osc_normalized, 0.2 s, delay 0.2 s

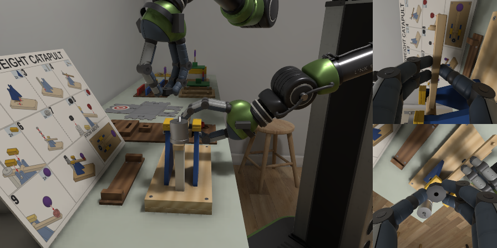R 583 -59 966, -1 -1 -100, -99 -15 1, 18, tips 0 -18 145, 12 18 146, -12 17 146. L 508 -84 879, 77 -64 -4, -3 2 -100, 5, tips 0 12 145, 12 -10 147, -12 -10 147. Base. Camera 868 399 1069, -56 -77 -31, -81 59 0

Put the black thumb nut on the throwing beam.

[0.018, 0.077, -0.063, -0.001, 0.001, 0.037, 0.95, 0.000, 0.000, 0.000, 0.000, 0.000, 0.000, 0.000, 0.000, 0.000, 0.000, 0.002, 0.000, 0.000, 0.000, 0.000, 1.00, 0.000, 0.000, 0.000, 0.000, 0.000, 0.000, 0.000, 0.000, 0.000, 0.000, 0.000, 0.000]
